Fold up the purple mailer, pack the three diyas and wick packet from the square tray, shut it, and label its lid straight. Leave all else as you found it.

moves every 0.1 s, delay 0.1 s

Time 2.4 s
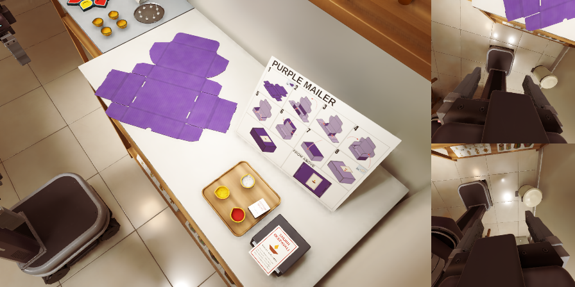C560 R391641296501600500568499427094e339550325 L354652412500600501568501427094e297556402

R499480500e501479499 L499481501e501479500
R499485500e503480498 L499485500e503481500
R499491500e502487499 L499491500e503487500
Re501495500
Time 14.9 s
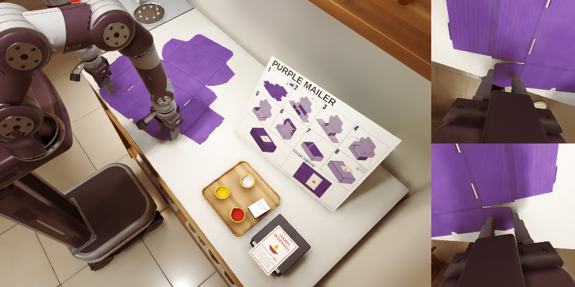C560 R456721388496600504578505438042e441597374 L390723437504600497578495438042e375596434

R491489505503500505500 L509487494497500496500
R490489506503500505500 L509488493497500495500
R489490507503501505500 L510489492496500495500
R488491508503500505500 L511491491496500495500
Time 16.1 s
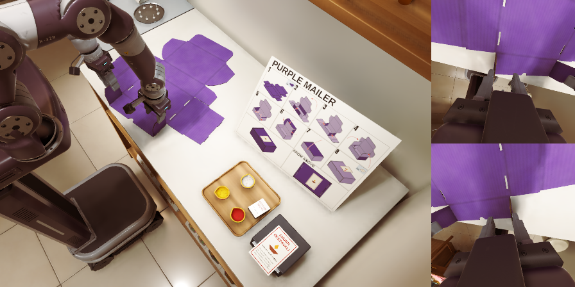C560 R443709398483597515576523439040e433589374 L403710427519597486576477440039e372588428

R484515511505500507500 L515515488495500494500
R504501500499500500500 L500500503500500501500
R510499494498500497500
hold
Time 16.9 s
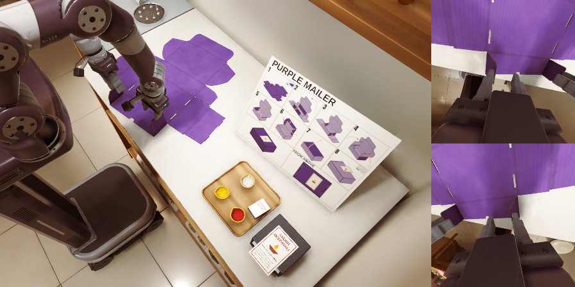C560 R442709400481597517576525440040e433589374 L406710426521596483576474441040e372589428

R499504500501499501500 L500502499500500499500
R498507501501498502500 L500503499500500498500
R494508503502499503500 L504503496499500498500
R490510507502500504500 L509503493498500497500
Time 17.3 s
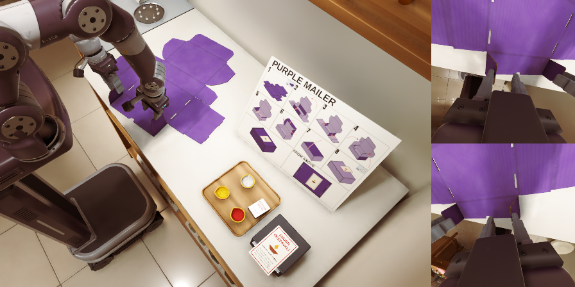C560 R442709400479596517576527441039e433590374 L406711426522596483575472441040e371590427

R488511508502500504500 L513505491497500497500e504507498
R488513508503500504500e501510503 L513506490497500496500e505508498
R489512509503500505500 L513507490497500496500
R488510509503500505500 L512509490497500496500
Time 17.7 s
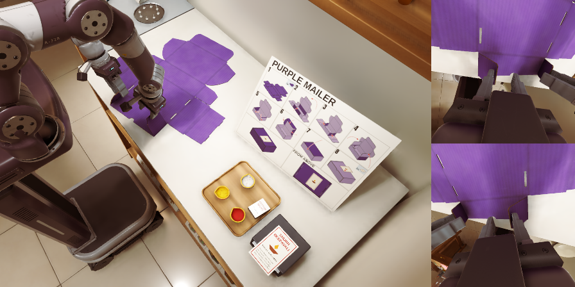C560 R437713404474594521575533442040e433595376 L411714422526594480574467442040e372594426

R488511508504500504500 L510511491497500495500
R489512507504500504500 L507512493497500495500e506516501
R492514504503500503500 L505514495497500496500
R496515502502500503500 L503516498498500497500
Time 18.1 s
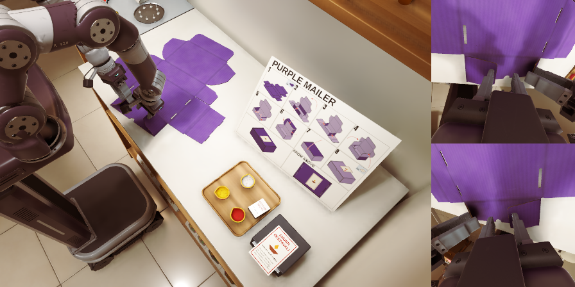C560 R433718407468592525572540444040e434601378 L415719419532592476572460443040e375601427

R500515500 L500515500499500498500
R501513498501500500500 L497512502e507510504
R501508498 L497508501
R499506498500501500500 L498505501
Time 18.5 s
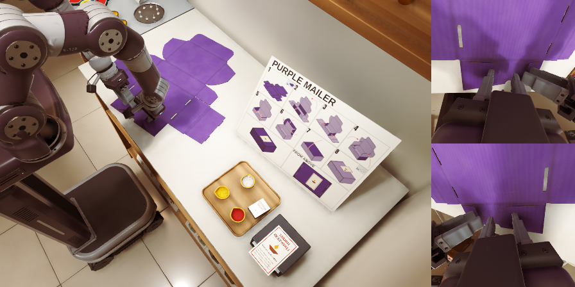C560 R433723407466590526572543445039e435606378 L415724419534590474571457444039e376605428

R495506499499503500500 L495505503500503500500
R489506500499506500500 L490504506500506501500e502502509
R479506502499511501500 L483504512501510501500
R471506504499514501500 L478505516501513501500
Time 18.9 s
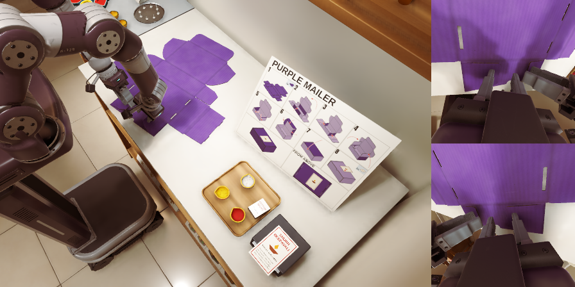C560 R431723408469591529569542441039e432605378 L413724419532590472568457440039e377605431

R467506504499515501500 L477505517501515501500e503500522
R468506503499514502500 L478505517502515501500
R474506502499511503500 L484505514502512500500
R482503500499508502500 L489501511502507501500
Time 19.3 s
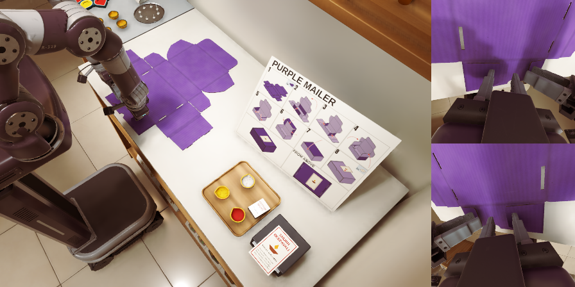C560 R420723411476591534555542428039e421604377 L405724425526590466554457427038e377604439

R493487495497503500500 L492482511505502503500
R505470490494499498500 L494463513508499505500
R518461487493498496500 L495456523509498506500
R526463483492498495500 L495462535510499507500
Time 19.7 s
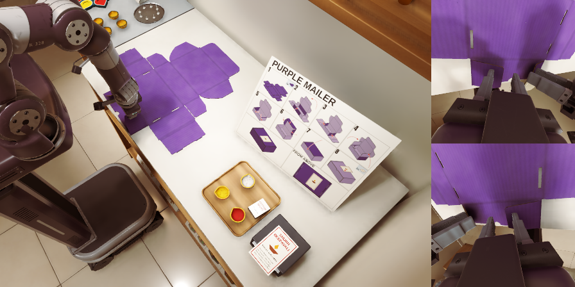C560 R420715409480593530553536424040e420593376 L402715431521594471553465423040e375590439

R534471483491499495500 L499473546510499507500
R540479485491500495500 L505483551509500507500
R546489491491500495500 L513495552508500507500
R548498497493499495500 L521506550506500505500
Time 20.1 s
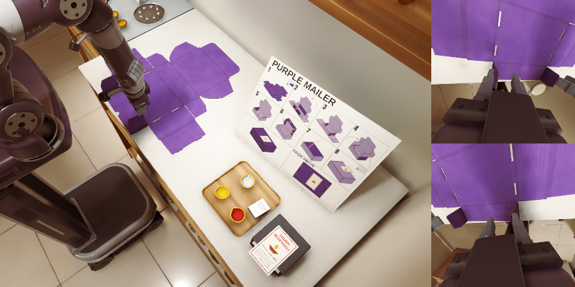C560 R435704402487597519556524421040e430582378 L403704450513598484556479420040e380581449

R548505502494500496500 L525511549506500504500
R547509505495500496500 L526511547506500504500
R547511506495500496500 L527513546506499504500
R547511507495500496500 L528516543506499503500
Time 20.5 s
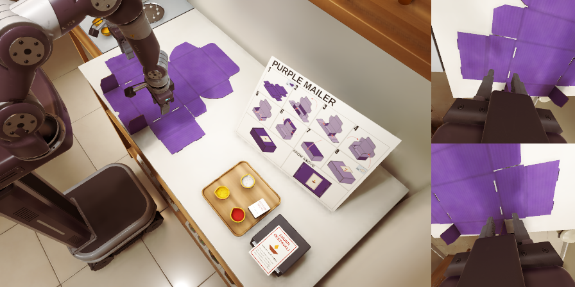C560 R455707404491599511558514420040e442586382 L414709470506599490557488419040e387590458

R546513509496500496500 L531522537
R544517512497500497500 L532525531
R540522516 L521517518
R534524518 L508506507
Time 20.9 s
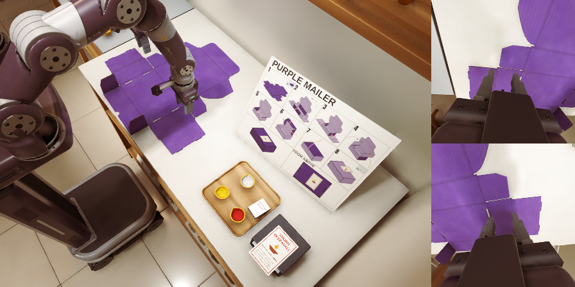C560 R474714409494600506558508419040e450598385 L426719485504600494558493419040e392605462

R520515511500501498500
R507504503
hold
hold
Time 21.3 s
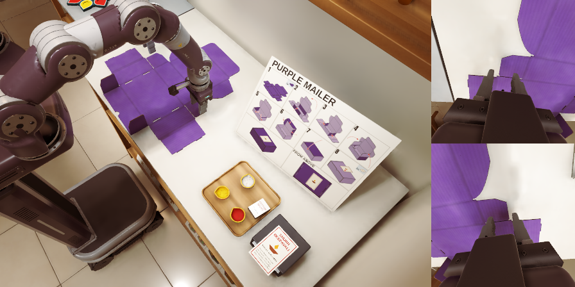C560 R481719413495600506558507419040e452604386 L427719485504600495558493419040e392605462

hold
hold
L501500500
L501500501
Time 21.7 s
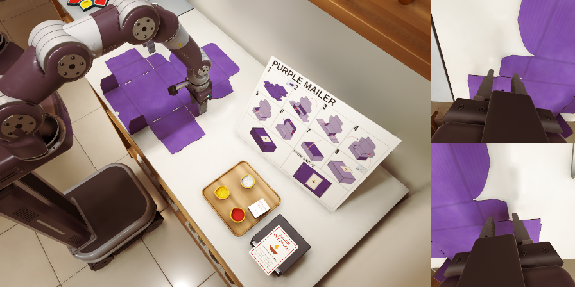C560 R481719413496600506558507419040e452604386 L427719485504600495558493419040e392605462

hold
hold
hold
R500511500500499500500 L501512497
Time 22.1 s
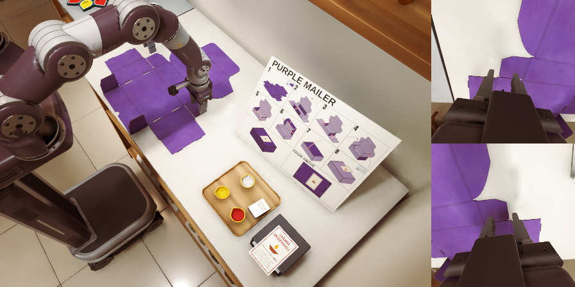C560 R481719413496600506558507419040e452604386 L428719486504600495558493419040e392606462

R501521500 L502524495
R500521500 L502524495
R499514501 L502515497
R497508501 L501507498
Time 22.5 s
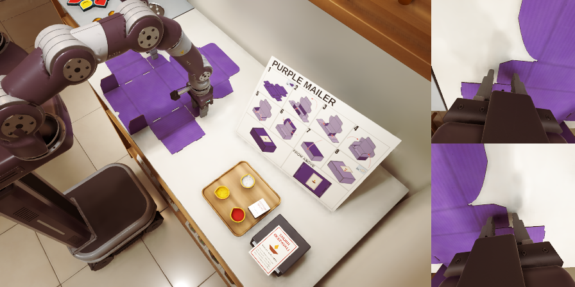C560 R481727413495600505558507419040e453612387 L429728484504600494558493419040e393614462

R497504501 L500504497
R497501503 L501501496
R495501505 L503500495
R494501506 L503500494
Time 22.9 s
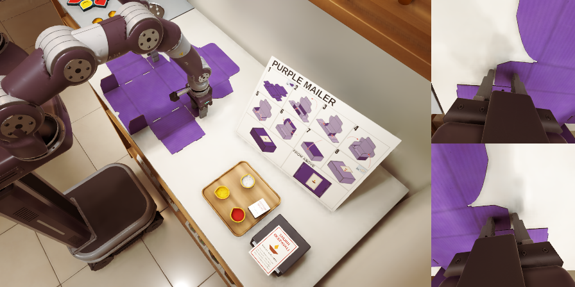C560 R481728414496600505558507419041e452612388 L430729483504600495558493419040e394615461

R495501506 L503500495
R496498504 L502497496
R496495503 L502494496
R496492503 L502492495
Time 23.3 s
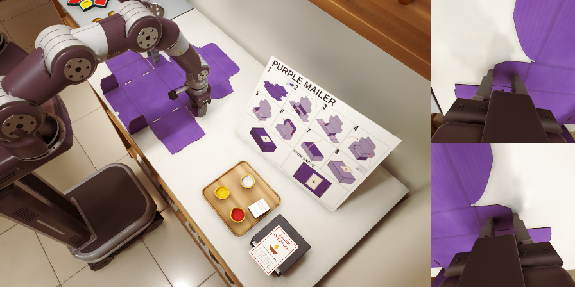C560 R480727415497600505558506419042e451612389 L430729482504600496558494419042e395614461

R496491503 L501491495
R496491504 L502491495
R496492504 L502492494
R496491504 L503491494
